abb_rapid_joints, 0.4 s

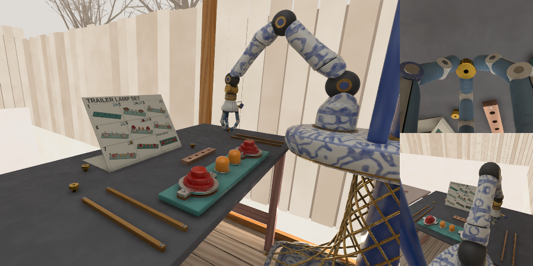R joints -8 39 -12 103 12 38 -144, 532 -13 85, 2 0 -100, -67 74 -1, 20, tips 0 -18 146, 16 9 146, -15 9 146. Torso joints 585. Base. Camera 55 1001 319, 53 -82 -23, -83 -55 3
MoveAbsJ [-7.5,39.0,-12.0,103.0,12.4,38.4,-143.7], vmax, fine, tool0;
g_MoveTo 19.7;
Set_thumb [0.0,-17.8,145.9];
Set_index [15.7,9.1,145.7];
Set_middle [-15.4,8.8,145.8];
Set_torso [584.6];
Set_base [0.0,0.0,0.0];

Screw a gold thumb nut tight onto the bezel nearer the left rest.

MoveAbsJ [-19.7,31.7,-7.7,109.7,6.8,38.4,-141.1], vmax, fine, tool0;
g_MoveTo 4.7;
Set_thumb [0.0,-11.3,143.4];
Set_index [7.5,4.0,141.6];
Set_middle [-6.9,2.6,141.4];
